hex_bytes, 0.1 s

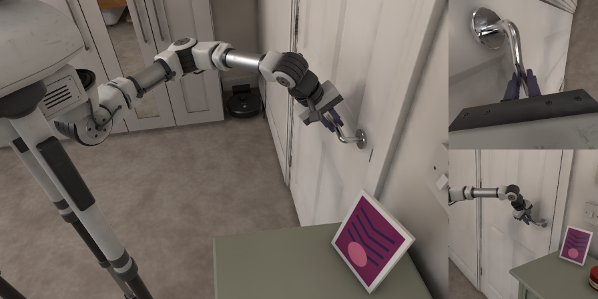R 245 555 695, 57 82 5, -81 57 -13, 16. Camera 1523, -7 66 75, 99 10 0

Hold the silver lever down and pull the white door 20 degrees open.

8048198277F786B7B5FF2
